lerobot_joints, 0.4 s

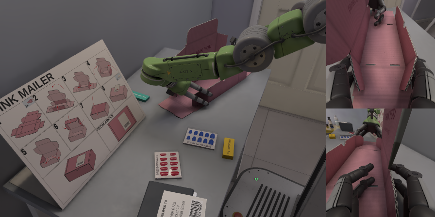R joints 26 -7 36 31 105 -108 -6, 448 -112 32, 26 92 -30, 96 -23 15, 31, tips 18 -23 147, 18 24 147, -18 23 146, -18 -23 147. L joints 12 -2 43 32 85 -118 12, 442 98 32, -15 -75 -64, -98 19 0, 126, tips 19 78 145, 18 -67 149, -18 -61 147, -18 84 142. Torso joints 782. Base. Camera 33 893 612, 45 -66 -60, -83 -56 0
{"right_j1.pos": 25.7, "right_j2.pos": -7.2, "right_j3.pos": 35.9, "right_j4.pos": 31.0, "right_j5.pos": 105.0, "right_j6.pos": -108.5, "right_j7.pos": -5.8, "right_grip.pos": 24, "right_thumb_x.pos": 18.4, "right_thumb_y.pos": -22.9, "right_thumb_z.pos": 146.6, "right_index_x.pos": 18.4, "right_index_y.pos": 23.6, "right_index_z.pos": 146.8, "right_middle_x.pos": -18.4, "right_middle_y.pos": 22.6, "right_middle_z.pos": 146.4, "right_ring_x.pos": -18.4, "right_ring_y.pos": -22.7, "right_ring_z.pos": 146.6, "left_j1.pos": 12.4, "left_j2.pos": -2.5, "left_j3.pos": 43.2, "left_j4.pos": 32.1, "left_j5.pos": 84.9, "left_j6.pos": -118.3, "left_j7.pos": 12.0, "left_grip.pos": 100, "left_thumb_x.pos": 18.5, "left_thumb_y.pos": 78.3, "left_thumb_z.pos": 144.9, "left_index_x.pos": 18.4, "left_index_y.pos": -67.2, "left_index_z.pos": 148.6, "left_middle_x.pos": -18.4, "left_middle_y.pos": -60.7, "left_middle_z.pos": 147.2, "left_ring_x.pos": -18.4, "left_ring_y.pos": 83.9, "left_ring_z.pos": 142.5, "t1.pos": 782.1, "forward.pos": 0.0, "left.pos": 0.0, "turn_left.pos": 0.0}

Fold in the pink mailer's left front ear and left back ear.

{"right_j1.pos": 25.3, "right_j2.pos": -6.3, "right_j3.pos": 34.2, "right_j4.pos": 30.7, "right_j5.pos": 104.0, "right_j6.pos": -106.7, "right_j7.pos": -8.3, "right_grip.pos": 23, "right_thumb_x.pos": 18.4, "right_thumb_y.pos": -23.5, "right_thumb_z.pos": 147.2, "right_index_x.pos": 18.4, "right_index_y.pos": 22.9, "right_index_z.pos": 146.2, "right_middle_x.pos": -18.4, "right_middle_y.pos": 22.3, "right_middle_z.pos": 146.3, "right_ring_x.pos": -18.4, "right_ring_y.pos": -22.6, "right_ring_z.pos": 147.6, "left_j1.pos": 12.2, "left_j2.pos": -2.4, "left_j3.pos": 43.1, "left_j4.pos": 32.2, "left_j5.pos": 84.9, "left_j6.pos": -117.8, "left_j7.pos": 12.0, "left_grip.pos": 100, "left_thumb_x.pos": 18.5, "left_thumb_y.pos": 92.3, "left_thumb_z.pos": 135.3, "left_index_x.pos": 18.4, "left_index_y.pos": -62.4, "left_index_z.pos": 149.5, "left_middle_x.pos": -18.4, "left_middle_y.pos": -52.7, "left_middle_z.pos": 147.2, "left_ring_x.pos": -18.4, "left_ring_y.pos": 67.5, "left_ring_z.pos": 148.8, "t1.pos": 780.9, "forward.pos": 0.0, "left.pos": 0.0, "turn_left.pos": 0.0}
